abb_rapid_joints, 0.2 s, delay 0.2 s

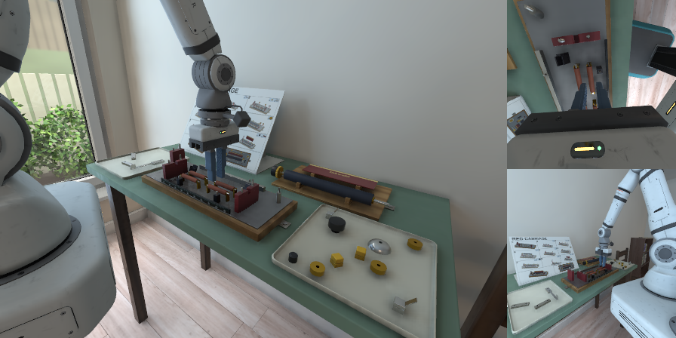R joints -10 16 135 0 29 85, 412 66 85, 0 0 -100, -96 -27 0, 18. Torso joints 467. Base. Camera 179 -402 307, 55 75 -37, 81 -58 4
MoveAbsJ [-10.5,15.6,135.1,0.1,29.3,84.9], vmax, fine, tool0;
g_MoveTo 17.7;
Set_torso [467.2];
Set_base [0.0,0.0,0.0];

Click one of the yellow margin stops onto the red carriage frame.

MoveAbsJ [3.0,12.8,131.0,0.4,36.1,81.7], vmax, fine, tool0;
g_MoveTo 26.4;
